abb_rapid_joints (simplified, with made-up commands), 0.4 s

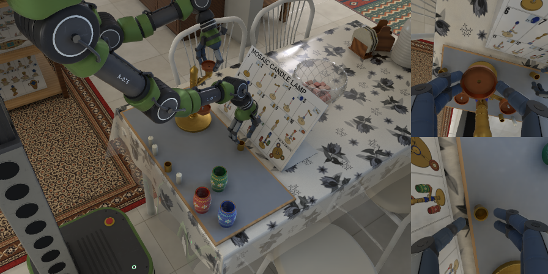R joints -10 29 46 -18 -44 -162, 652 -156 833, -12 -14 -98, -99 2 12, 45, tips 0 -31 145, 12 31 147, -12 31 147. L joints -6 31 72 38 -90 110, 657 98 1006, -1 1 -100, 16 -99 -1, 51, tips 0 34 145, 12 -34 146, -12 -33 147. Torso joints 757. Base. Camera -51 -923 1892, 40 57 -72, 84 -54 3
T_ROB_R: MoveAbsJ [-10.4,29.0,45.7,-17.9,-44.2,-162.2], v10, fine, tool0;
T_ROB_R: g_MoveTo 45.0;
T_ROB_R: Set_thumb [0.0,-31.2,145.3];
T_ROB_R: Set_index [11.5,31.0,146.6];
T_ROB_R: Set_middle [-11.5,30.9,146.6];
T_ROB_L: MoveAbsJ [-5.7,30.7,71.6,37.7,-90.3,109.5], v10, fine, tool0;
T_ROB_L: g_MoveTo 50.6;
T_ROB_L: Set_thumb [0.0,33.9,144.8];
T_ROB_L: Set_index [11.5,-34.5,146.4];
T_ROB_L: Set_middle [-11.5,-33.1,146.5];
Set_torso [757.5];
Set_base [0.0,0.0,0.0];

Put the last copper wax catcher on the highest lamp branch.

T_ROB_R: MoveAbsJ [-10.2,31.3,36.6,-20.8,-37.5,-158.7], v100, fine, tool0;
T_ROB_R: g_MoveTo 37.1;
T_ROB_R: Set_thumb [0.0,-26.5,144.5];
T_ROB_R: Set_index [11.5,26.3,145.9];
T_ROB_R: Set_middle [-11.5,26.2,145.9];
T_ROB_L: MoveAbsJ [-5.5,31.2,69.1,37.7,-88.7,108.1], v30, fine, tool0;
T_ROB_L: g_MoveTo 35.8;
T_ROB_L: Set_thumb [0.0,20.7,142.1];
T_ROB_L: Set_index [11.5,-22.6,144.4];
T_ROB_L: Set_middle [-11.5,-22.2,144.6];
